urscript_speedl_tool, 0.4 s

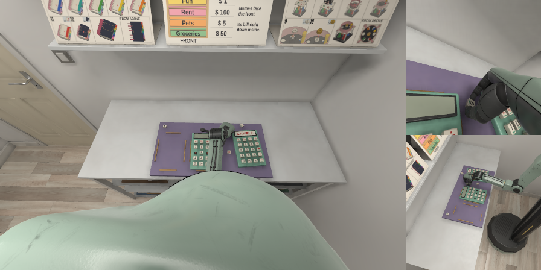R 133 874 539, 5 100 8, 55 -9 83, 9, tips 19 35 149, 21 74 150, 8 52 90, -13 49 80. Base. Camera 1754, 0 85 53, 100 0 0

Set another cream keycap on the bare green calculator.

speedl(in_tool([0.000, 0.006, -0.076, 0.00, 0.00, -0.02]), a=5)
rq_move(255)
set_thumb([0.002, 0.026, -0.010])
set_index([0.005, -0.034, -0.011])
set_middle([0.001, -0.001, -0.009])
set_ring([0.000, 0.001, -0.010])
set_base([0.000, 0.000, 0.000])
